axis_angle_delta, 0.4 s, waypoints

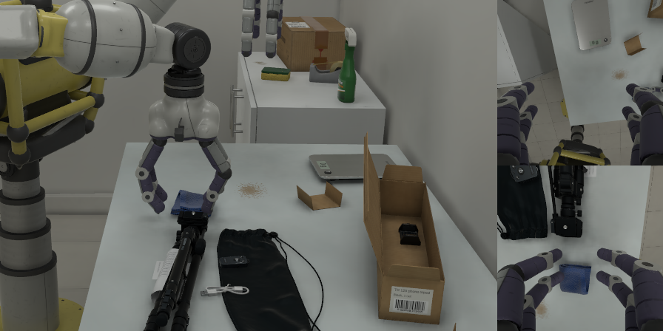R 662 -271 54, 0 0 -100, -92 -39 0, 77, tips 29 -52 234, 29 51 234, -29 51 234, -29 -52 234. L 648 188 323, 0 0 -100, 30 -95 0, 202, tips 29 117 235, 29 -117 235, -29 -117 235, -29 117 235. Camera 1399 -1693 724, -36 87 -35, 92 39 3

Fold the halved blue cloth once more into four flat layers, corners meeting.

right position: -0.9 1.7 0.9; rotation: 0.30 -0.78 -0.55 2.9; gripper: 6.4; thumb: 0.0 0.7 0.0; index: 0.0 -0.8 0.0; middle: 0.0 -0.7 0.0; ring: 0.0 0.9 0.0
left position: 0.0 0.0 0.0
